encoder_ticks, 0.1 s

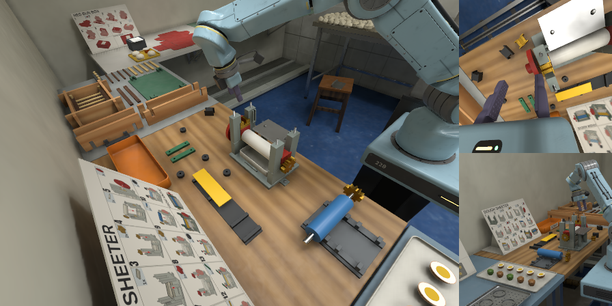R joints 37 47 -15 66 -29 101 -69, 451 -429 212, -30 10 -95, 21 98 4, 48. Torso joints 540. Base. Camera 816 19 539, -41 -59 -70, -78 62 -6
2473,2584,1874,2802,1715,3194,1262,48,540,0,0,2048

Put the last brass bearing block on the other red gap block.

2525,2678,1843,2692,1715,3339,1311,42,540,0,0,2048
